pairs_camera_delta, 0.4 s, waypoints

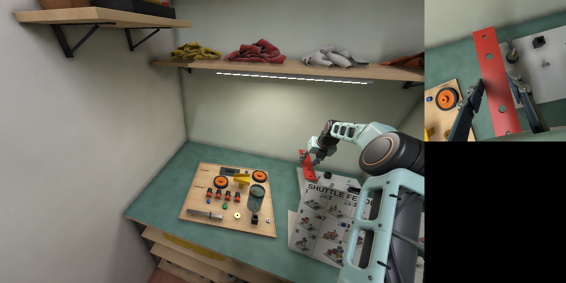R 515 105 836, 12 54 83, 95 18 -26, 51. Base. Camera 755, 0 -83 -56

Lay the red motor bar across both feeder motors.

position x=+70 y=+19 z=+7 rotation rx=+0.5 ry=+0.7 rz=-0.3 grip=-10
